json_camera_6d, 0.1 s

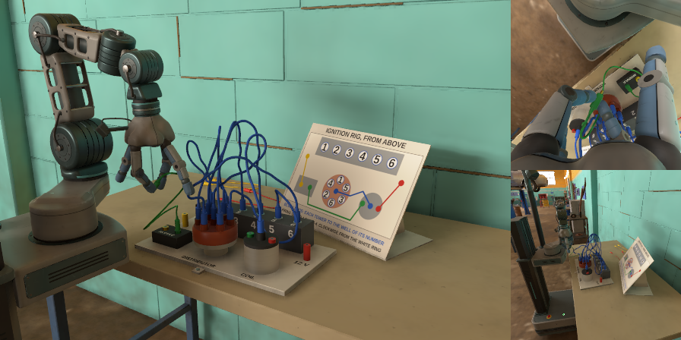R -226 32 1121, 6 96 27, 52 -26 82, 7, tips 0 -12 156, 110 0 150, 0 14 157, -98 0 156. Base. Camera 529, -2 -96 -27
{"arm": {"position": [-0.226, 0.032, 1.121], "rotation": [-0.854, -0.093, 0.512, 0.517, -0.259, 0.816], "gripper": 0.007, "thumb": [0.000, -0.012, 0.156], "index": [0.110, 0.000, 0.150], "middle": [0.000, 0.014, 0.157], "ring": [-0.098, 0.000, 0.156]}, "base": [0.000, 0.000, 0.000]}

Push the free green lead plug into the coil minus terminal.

{"arm": {"position": [-0.198, 0.054, 1.070], "rotation": [-0.899, -0.006, 0.438, 0.423, -0.271, 0.864], "gripper": 0.000, "thumb": [0.000, -0.003, 0.151], "index": [0.110, 0.000, 0.150], "middle": [0.000, -0.002, 0.148], "ring": [-0.097, 0.000, 0.156]}, "base": [0.000, 0.000, 0.000]}
